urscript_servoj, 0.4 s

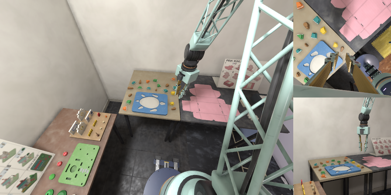R joints -4 31 123 0 25 56, 648 42 972, 0 0 -100, -80 -61 0, 33. Torso joints 156. Base. Camera 57 221 1582, 65 9 -76, 14 -99 0
servoj([-0.0658, 0.5474, 2.1501, 0.0072, 0.4425, 0.9794])
rq_move(208)
set_torso([0.156])
set_base([0.000, 0.000, 0.0000])

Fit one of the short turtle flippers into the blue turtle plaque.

servoj([-0.0664, 0.6043, 2.1647, 0.0051, 0.3712, 0.9810])
set_base([0.000, 0.000, -0.0001])
